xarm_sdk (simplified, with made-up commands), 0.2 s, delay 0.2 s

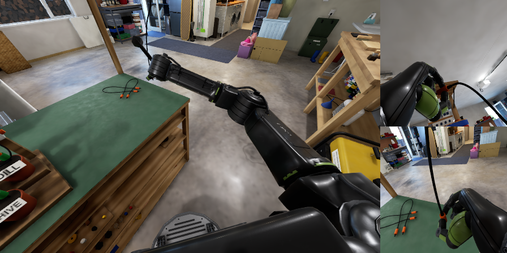R 703 41 204, 51 55 -66, 77 -63 7, 2, tips 18 33 107, 20 57 108, 6 44 68, -10 40 61, -21 40 55. L 712 103 669, 100 -1 -1, -1 0 -100, 1, tips 19 -35 106, 19 -57 107, 7 -45 63, -10 -43 56, -22 -42 51. Base. Camera 101 -16 490, 65 -14 -74, -21 -98 0
right.set_servo_cartesian([702.6, 40.6, 203.5, 174.2, -48.4, 55.2])
right.set_gripper_position(15)
right.move_thumb(18.0, 33.3, 106.5)
right.move_index(19.6, 56.5, 108.3)
right.move_middle(6.2, 43.5, 67.6)
right.move_ring(-9.5, 40.4, 60.6)
right.move_little(-20.6, 39.7, 54.6)
left.set_servo_cartesian([712.1, 102.5, 668.7, -90.5, -0.1, -90.6])
left.set_gripper_position(4)
left.move_thumb(18.7, -35.1, 106.1)
left.move_index(19.3, -56.6, 107.3)
left.move_middle(6.5, -44.6, 62.6)
left.move_ring(-10.4, -42.6, 56.1)
left.move_little(-21.9, -42.0, 51.3)
base.move(0.0, 0.0, 0.0)

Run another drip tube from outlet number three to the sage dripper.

right.set_servo_cartesian([701.6, 39.5, 204.2, 174.2, -48.4, 55.2])
right.set_gripper_position(0)
right.move_thumb(18.1, 40.0, 102.4)
right.move_index(20.5, 47.7, 103.7)
right.move_middle(6.3, 43.5, 63.6)
right.move_ring(-9.5, 41.3, 56.6)
right.move_little(-21.0, 40.4, 51.9)
left.set_servo_cartesian([712.0, 102.4, 668.8, -90.5, -0.1, -90.6])
left.set_gripper_position(0)
left.move_thumb(20.5, -48.3, 99.2)
left.move_index(22.1, -42.1, 97.7)
left.move_middle(6.5, -44.6, 63.0)
left.move_ring(-10.6, -42.8, 55.8)
left.move_little(-21.2, -41.1, 51.9)
base.move(-0.1, 0.1, 0.0)
